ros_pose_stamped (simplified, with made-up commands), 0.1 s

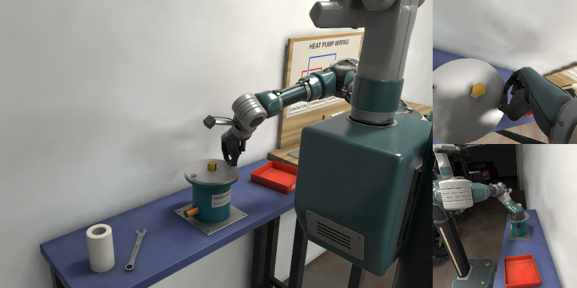R 504 -140 926, -2 0 -100, 88 -47 -2, 1, tips 18 35 105, 19 58 107, 6 43 70, -10 40 63, -21 40 56. Camera -198 606 1407, 66 -65 -38, -69 -72 2
pose: {position: {x: 0.5035, y: -0.1397, z: 0.9260}, orientation: {x: -0.857, y: -0.515, z: 0.010, w: 0.004}}
gripper: {position: 0.0009}
thumb: {thumb_x: 0.0178, thumb_y: 0.0347, thumb_z: 0.1049}
index: {index_x: 0.0192, index_y: 0.0578, index_z: 0.1073}
middle: {middle_x: 0.0064, middle_y: 0.0435, middle_z: 0.0702}
ring: {ring_x: -0.0096, ring_y: 0.0403, ring_z: 0.0625}
little: {little_x: -0.0208, little_y: 0.0397, little_z: 0.0561}

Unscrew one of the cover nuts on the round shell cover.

pose: {position: {x: 0.5048, y: -0.1407, z: 0.9264}, orientation: {x: -0.723, y: -0.691, z: 0.006, w: 0.004}}
gripper: {position: 0.0000}
thumb: {thumb_x: 0.0189, thumb_y: 0.0415, thumb_z: 0.1028}
index: {index_x: 0.0205, index_y: 0.0490, index_z: 0.1033}
middle: {middle_x: 0.0064, middle_y: 0.0435, middle_z: 0.0672}
ring: {ring_x: -0.0097, ring_y: 0.0403, ring_z: 0.0604}
little: {little_x: -0.0208, little_y: 0.0397, little_z: 0.0542}
